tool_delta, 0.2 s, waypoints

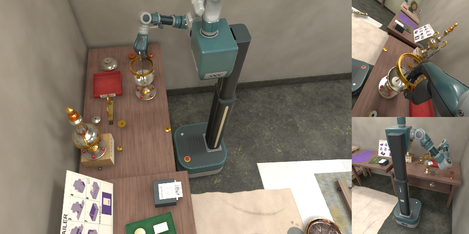R -188 1175 1139, -1 100 -6, -21 -7 -98, 23, tips 15 27 124, 24 65 126, 7 66 125, -10 43 56, -22 41 51. Base. Camera 2165, 0 86 52, 100 0 0

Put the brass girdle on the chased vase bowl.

R500497548500500500485t503524492i498487496m499489496r500499500l500500500 B500500500
